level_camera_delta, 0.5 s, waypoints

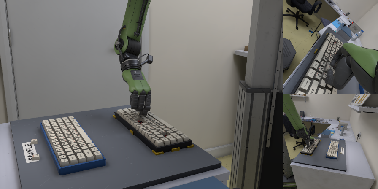R -4 319 889, -7 100 -4, 39 -1 -92, 4, tips 18 32 107, 18 59 108, 7 44 69, -10 41 61. Base. Camera 364, 0 28 96, 100 -1 0

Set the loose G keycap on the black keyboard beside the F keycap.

R500500499500500500497t500501498i501496498m500500500r500500500 B500500552
